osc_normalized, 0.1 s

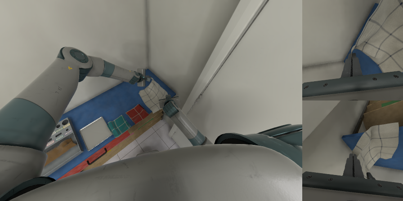R 545 -238 924, 72 -25 -64, 14 97 -22, 2. L 765 -136 926, 54 -52 -67, -70 16 -69, 2. Base. Head -12 58. Camera 123 -16 1607, 51 -11 -85, -21 -98 0

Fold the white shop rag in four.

[-0.011, 0.018, -0.030, -0.018, -0.003, 0.031, 1.00, -0.004, 0.017, -0.030, 0.000, 0.000, 0.000, 1.00, 0.000, 0.000, 0.000, 0.000, 0.000]
